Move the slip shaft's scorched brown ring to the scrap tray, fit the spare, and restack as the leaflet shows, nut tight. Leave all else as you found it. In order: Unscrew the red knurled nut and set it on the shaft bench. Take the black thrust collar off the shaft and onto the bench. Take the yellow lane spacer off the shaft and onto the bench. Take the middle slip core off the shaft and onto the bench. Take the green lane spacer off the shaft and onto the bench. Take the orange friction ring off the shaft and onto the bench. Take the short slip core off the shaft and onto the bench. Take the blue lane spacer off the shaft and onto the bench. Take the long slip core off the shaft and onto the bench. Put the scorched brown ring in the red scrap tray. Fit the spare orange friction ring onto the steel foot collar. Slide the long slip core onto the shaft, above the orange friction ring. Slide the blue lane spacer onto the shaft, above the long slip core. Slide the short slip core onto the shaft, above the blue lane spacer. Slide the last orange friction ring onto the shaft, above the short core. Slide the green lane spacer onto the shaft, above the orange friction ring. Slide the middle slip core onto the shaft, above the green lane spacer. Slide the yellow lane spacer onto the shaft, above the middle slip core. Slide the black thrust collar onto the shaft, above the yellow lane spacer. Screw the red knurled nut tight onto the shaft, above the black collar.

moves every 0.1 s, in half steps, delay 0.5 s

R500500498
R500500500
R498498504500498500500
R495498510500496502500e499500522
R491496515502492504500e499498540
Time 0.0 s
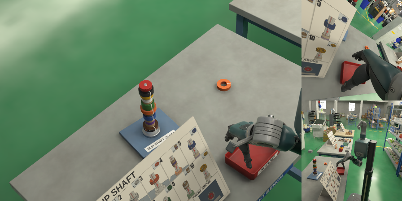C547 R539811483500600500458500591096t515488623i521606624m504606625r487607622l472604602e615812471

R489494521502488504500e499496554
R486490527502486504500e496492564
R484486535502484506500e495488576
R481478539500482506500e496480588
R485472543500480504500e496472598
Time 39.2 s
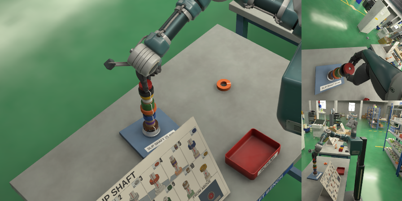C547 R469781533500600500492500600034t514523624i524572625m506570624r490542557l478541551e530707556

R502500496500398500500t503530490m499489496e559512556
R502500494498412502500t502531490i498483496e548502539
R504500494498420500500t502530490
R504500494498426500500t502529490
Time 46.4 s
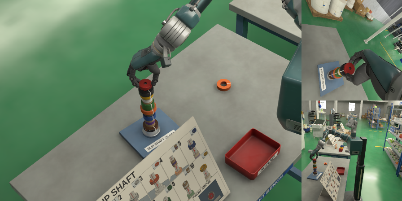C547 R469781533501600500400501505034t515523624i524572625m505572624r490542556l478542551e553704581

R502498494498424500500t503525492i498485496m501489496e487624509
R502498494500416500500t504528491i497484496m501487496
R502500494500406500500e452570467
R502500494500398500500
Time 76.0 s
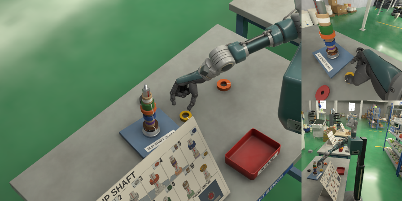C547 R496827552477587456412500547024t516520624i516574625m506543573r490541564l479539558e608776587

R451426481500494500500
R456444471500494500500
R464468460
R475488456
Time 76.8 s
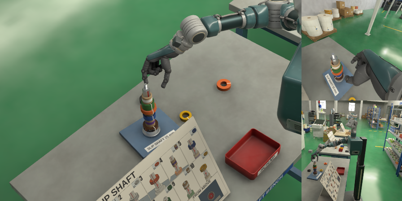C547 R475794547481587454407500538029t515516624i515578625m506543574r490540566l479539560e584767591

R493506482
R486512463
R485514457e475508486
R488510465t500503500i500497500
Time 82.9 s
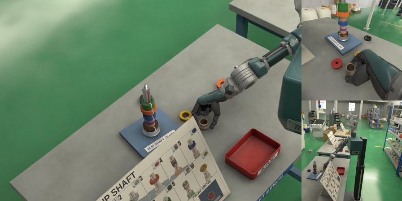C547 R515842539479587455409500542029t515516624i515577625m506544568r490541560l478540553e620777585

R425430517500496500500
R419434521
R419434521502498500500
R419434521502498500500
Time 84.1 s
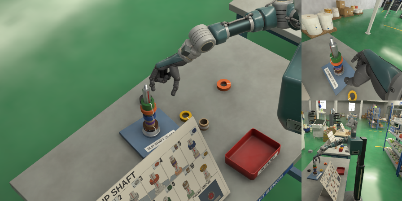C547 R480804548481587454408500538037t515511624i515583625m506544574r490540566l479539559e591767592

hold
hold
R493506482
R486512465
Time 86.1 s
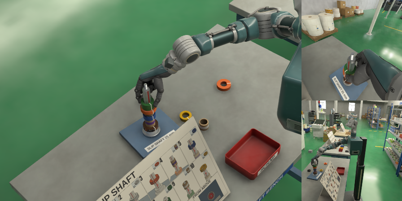C547 R469804534481587454408500538023t515520624i515573625m506544569r490540561l479540555e575772585

R500496496
R500490496m500501499r499501499l500501499
R500478498
R500452498
R500428498e487466515
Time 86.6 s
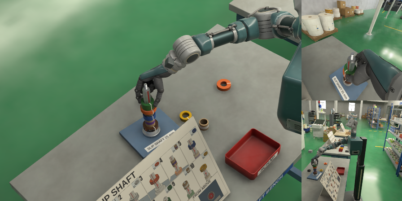C547 R469804534481587454408500538023t515520624i515573625m506544564r490541558l479540552e575772585

R500406498e481456517
R500396498e477452515
R500404498e479458511
R500424498e485466509
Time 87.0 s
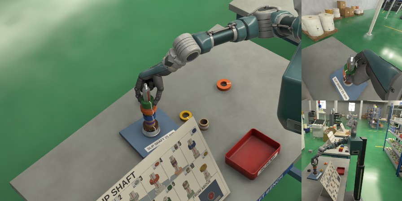C547 R469801534481587454408500538024t515520624i515573625m506545563r490542557l478541551e574771585

R502458496
hold
hold
hold
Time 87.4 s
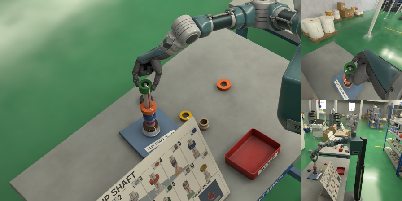C547 R469781534481587454408500538024t515520624i515573625m506545563r490542556l478541551e571763588

R514506525500502500500
R529514554500506500500
R537536573500508500500
R539558573500510500500
R534582562500510500500
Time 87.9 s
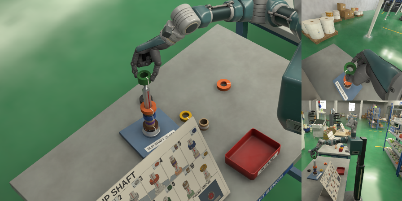C547 R469774534481587454408500538024t515520624i515573625m506545563r490542556l478541551e568758589

R527594550500510500500
R523602542500510500500e552522499
R523602542500510500500
R523602542500510502500
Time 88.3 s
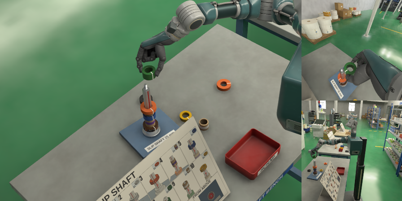C547 R474777544479587455409500541024t515520624i515573625m506545563r490542556l478541551e577759592

R524602540500510500500
R524602540500510500500
R522602537502510500500
R516604527502508500500
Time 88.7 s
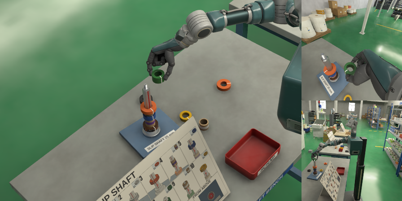C547 R480797556476587456412500548024t515521624i515573625m506545563r490542556l478541551e591764593

R509600517t502513498i501487498r500501499
R506578506t500504499i500496499r500501500e495524484
R502552500t500499500i500501500r500499500e495514490
R500524496r500499500e496506496
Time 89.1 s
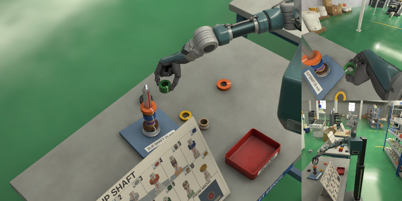C547 R484818566473586457416500554024t515521624i515573625m506545563r490542556l478541551e599770591

Rt500498500i501501500
Rt500498500i500502500
Rt500494500i500506500m500500502r500500502l500499501
Rt500493500i499507500m500499505r500499504
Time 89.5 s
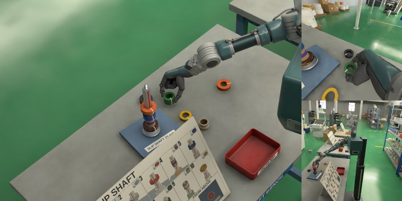C547 R486839571472587459418500557024t515520624i515574625m506545563r490543556l478541551e600777587

Rm500500506l501498505
R502498498i500502500m500500506r500499506l501499504
Rm500500505
R500498498m500499504r500500504l500501503
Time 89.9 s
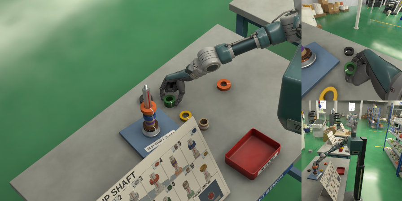C547 R486842570472587459418500557028t515518624i516576625m506545563r490542556l478541551e599778586

R500498498m500499503r500500502
Rr500500502l500500502
hold
R500484498l500499501
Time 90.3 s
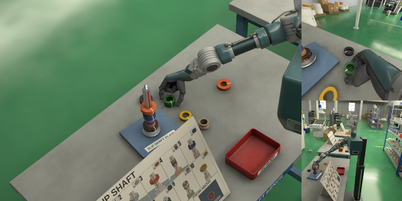C547 R486842570472587459418500557037t515511624i515583625m506544569r490541560l479539554e599778586

R500460496
R495436490500498500500t500495500i500505500l501500501
R488422475500494500500
R480418461500488500500
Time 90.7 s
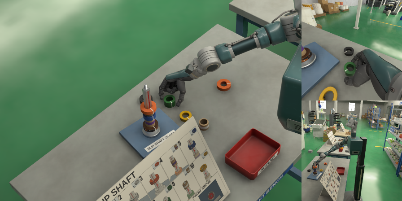C547 R486842571472587459418500557037t515511624i515583625m506543574r490540565l478540558e599778586

R473420450500484500500
R469424444500482500500
R468424442500482500500
R468428438500484500500e454480505
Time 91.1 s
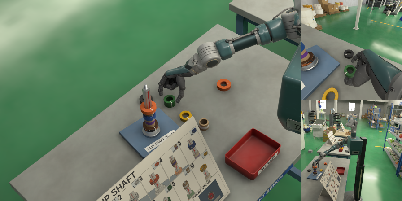C547 R486835570472587459417500556039t515510624i515584625m506543574r490540566l478539559e600775588

R466440432500486500500
R470458434500488500500
R476480442
R485494459
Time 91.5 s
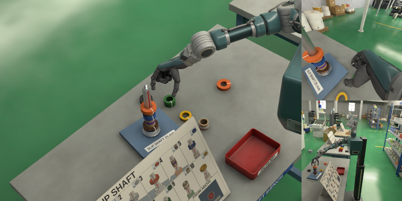C547 R481818561476587456412500548044t515506624i515588625m506543574r490540566l479539559e595771590

R493500480
hold
R502500498
hold
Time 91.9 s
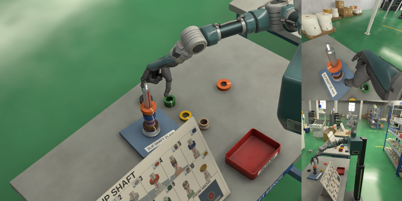C547 R474806547481587454408500538045t515506624i515588625m506543574r490540566l479539559e584768590

R497502488
R490508471
R486514461
R486514461
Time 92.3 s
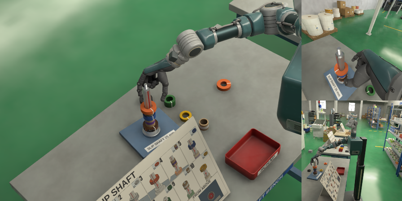C547 R472805542481587454407500538045t515506624i515588625m506543574r490540566l479539559e580770588

R490510471t501507500i500494500
R495504484t501513500i500489500
Rt500512500i500488500
R502498496t500502500i500498500
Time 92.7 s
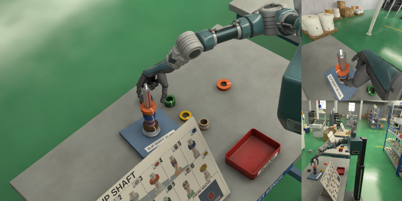C547 R471806540481587454407500538045t515506624i515588625m506543574r490540566l479539559e579771587

Rt500507499i500495499m500500498r500500498l500500499
Rt501513498i501488498m500500497r500500497l500500497
Rt501515498i502485498m500500497r500500497
Rt501518497i502482497m500500497r500500497l501500498
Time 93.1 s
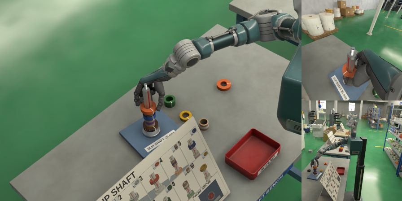C547 R469808534481587454407500538039t515510624i515584625m506543574r490540566l479539559e576774584

Rt501518497m500500497r500500497l501501498
Rm500500497r500500497l500501498
Rm500500497r500500497l500500498
Rm500500497r500500497l500500498
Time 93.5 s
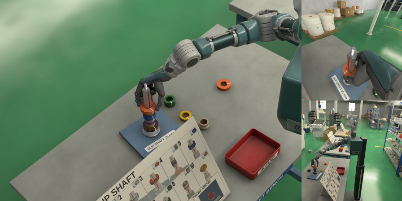C547 R469808534481587454407500538032t515514624i515579625m506543573r490540565l479540559e576774584

hold
Rm500500497r500501498l500501498
hold
R500496498
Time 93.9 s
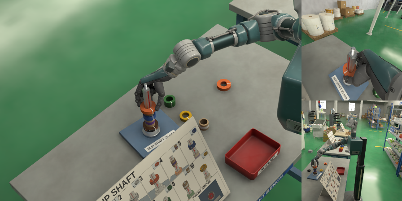C547 R469808534481587454407500538031t515515624i515578625m506543568r490540561l479540555e576774584

R500488498m500501499r500501499l500501499
R500474498
R500460498
R500440498m500501500r499501499e489470513
R500418498
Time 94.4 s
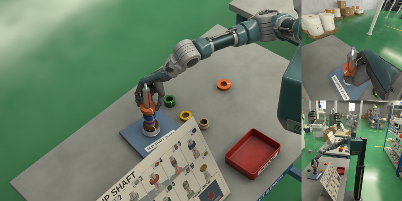C547 R469808534481587454407500538031t515515624i515578625m507543564r490541557l478541552e576774584

R500406498
R500402498
R500412498
R500428498
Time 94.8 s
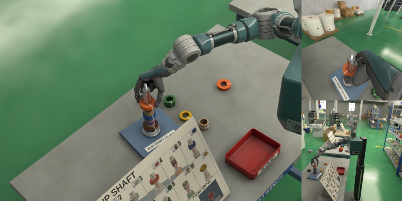C547 R469803534481587454407500538031t515515624i515578625m507544563r490541557l478542551e575772585

R500454496
hold
R502496496
hold
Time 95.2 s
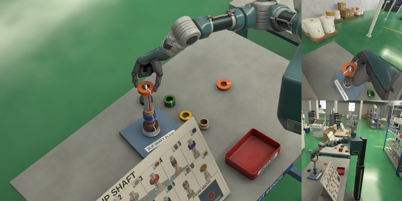C547 R469783534481587454407500538031t515515624i515578625m506545563r490542556l478542551e571764587

hold
R529504510500502500500
R559510522500506500500e562496526
R580526531500510500500
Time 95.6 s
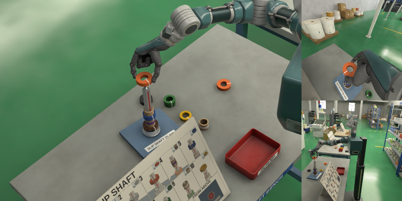C547 R469775534481587454407500538031t515515624i515578625m506545563r490542556l478542551e569760588

R586546534500510500500
R582566531500510500500
R574578527500510500500
R569586524500510498500
R565586524500508498500
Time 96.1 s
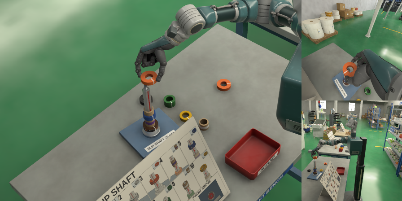C547 R475776537480587454408500540031t515515624i515578625m506545563r490542556l478542551e575760591

R565586524500508500500
R567588524500510500500
R567588524500510500500
R565588524500510500500e565488492
